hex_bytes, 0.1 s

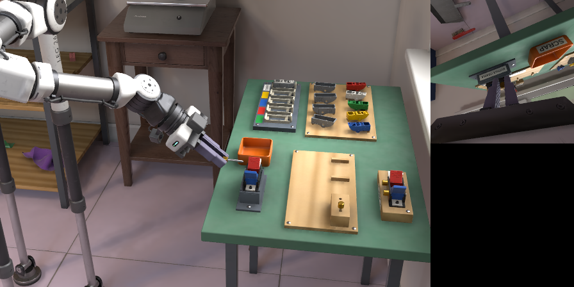R 0 694 1151, 74 66 -11, 25 -12 96, 10. Base. Camera 760, -1 50 87, 100 2 0

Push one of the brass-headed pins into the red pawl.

8378088328057EE784FFF800800800
